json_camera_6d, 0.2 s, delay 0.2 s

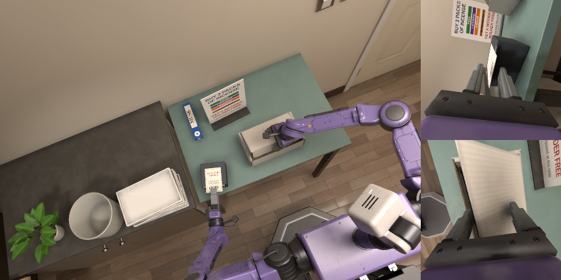R 279 -3 1403, -22 20 95, -36 -93 11, 77. L 19 240 1425, -6 -91 40, 16 39 91, 33. Base. Camera 1488, -16 -32 -93
{"right": {"position": [0.279, -0.003, 1.403], "rotation": [-0.907, 0.315, -0.279, -0.358, -0.927, 0.115], "gripper": 0.077}, "left": {"position": [0.019, 0.240, 1.425], "rotation": [0.985, -0.115, -0.126, 0.161, 0.389, 0.907], "gripper": 0.033}, "base": [0.000, 0.000, 0.000]}

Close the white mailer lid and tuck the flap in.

{"right": {"position": [0.284, 0.011, 1.411], "rotation": [-0.917, 0.290, -0.275, -0.350, -0.915, 0.200], "gripper": 0.089}, "left": {"position": [0.018, 0.237, 1.427], "rotation": [0.985, -0.115, -0.127, 0.162, 0.390, 0.906], "gripper": 0.033}, "base": [0.000, 0.000, 0.000]}
